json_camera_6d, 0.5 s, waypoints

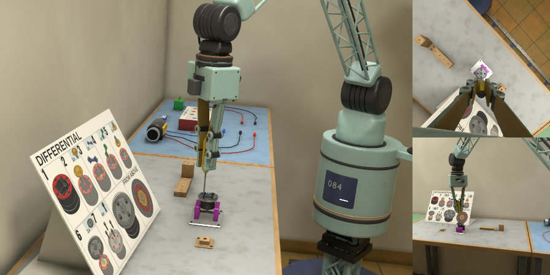R 1 55 1317, -7 96 28, 53 27 -80, 21. Base. Camera 584, 7 -96 -28
{"arm": {"position": [0.001, 0.055, 1.317], "rotation": [0.847, -0.087, 0.525, 0.527, 0.272, -0.805], "gripper": 0.021}, "base": [0.000, 0.000, 0.000]}

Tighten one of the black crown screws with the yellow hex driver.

{"arm": {"position": [0.001, 0.057, 1.318], "rotation": [0.991, 0.038, 0.132, 0.116, 0.283, -0.952], "gripper": 0.000}, "base": [0.000, 0.000, 0.000]}
